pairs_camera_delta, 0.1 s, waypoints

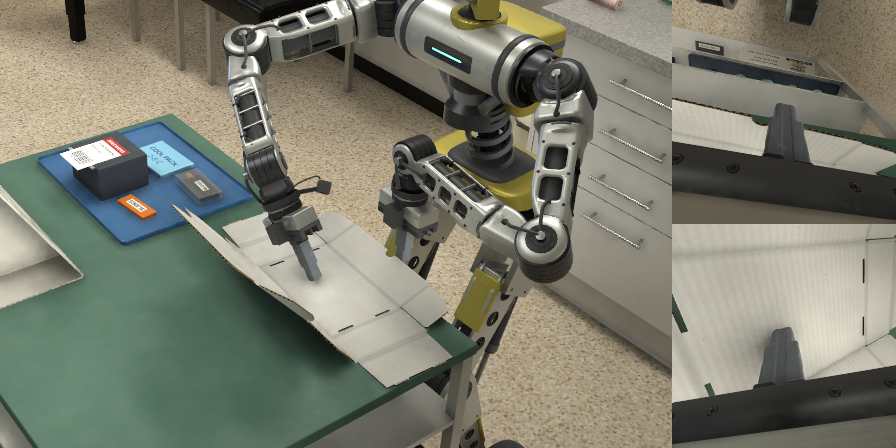R -41 88 1798, 39 90 18, 54 -6 -84, 0. L 123 55 1831, -6 83 55, 60 47 -65, 0. Base. Camera 1093, 4 -83 -56

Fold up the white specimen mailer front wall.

R: position x=+2 y=+7 z=+9 rotation rx=+1.1 ry=-0.3 rz=-0.2 | L: position x=-12 y=-10 z=-21 rotation rx=-0.7 ry=-0.7 rz=+0.3 grip=+1 | base forward=+0 left=+0 turn_left=+0.0
